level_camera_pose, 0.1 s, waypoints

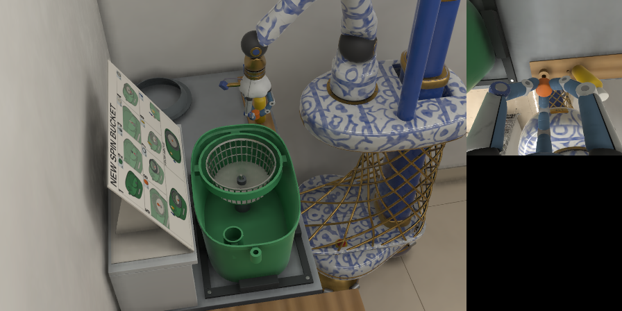R 14 1249 1373, -1 100 1, 45 0 90, 18, tips 0 -17 144, 14 9 143, -16 8 144. Base. Camera 1386, -3 72 69, 100 4 0
R504812593499600501545500590018t500500500i500500500m500500500 B500500500

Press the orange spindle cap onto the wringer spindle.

R500793579499600502545499589027t500532478i464478468m538478465 B501500501
